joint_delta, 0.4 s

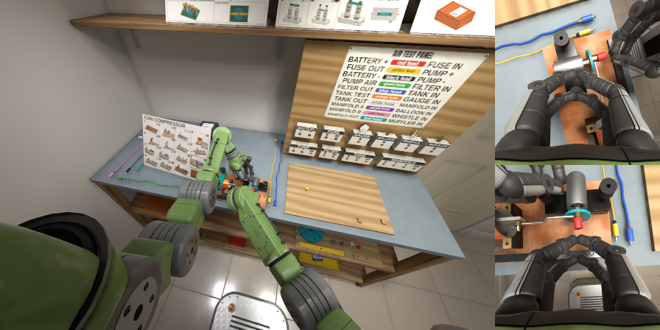R joints -44 -10 65 41 131 87 -67, 528 101 65, 54 -2 -84, -4 -100 0, 0, tips 18 -7 146, 18 6 146, -18 6 146, -18 -6 146. L joints 6 38 21 34 73 -127 26, 623 137 89, -10 -47 -88, -96 28 -4, 0, tips 18 5 146, 18 -8 146, -18 -8 142, -18 4 142. Torso joints 787. Base. Camera 105 17 773, 66 15 -74, 23 -97 0

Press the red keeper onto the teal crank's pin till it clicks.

R501506498496501500499500t500502499i500497499m500497499r500505498 L503503474488493514483500t500497499i500504499m500502502r500502502 T499 B500500500
